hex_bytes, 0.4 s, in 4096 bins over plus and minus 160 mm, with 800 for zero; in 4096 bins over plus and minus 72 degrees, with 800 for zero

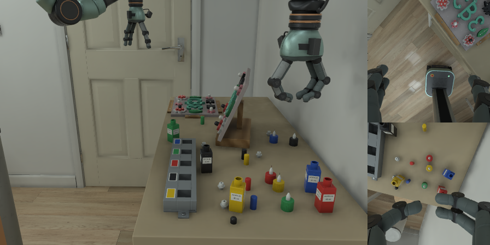R 237 183 653, 0 100 0, 96 0 29, 19, tips 0 -18 130, 12 17 130, -12 17 131. L -197 132 1388, 0 100 0, 69 0 -72, 126, tips 0 75 145, 12 -74 147, -12 -74 147. Base. Camera 420, 0 33 94, 100 0 0

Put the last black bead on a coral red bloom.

7FA7FD801800800800DA08008008008008008008008008007FB8057FD80080080000080080080080080080080080080070178F7C1
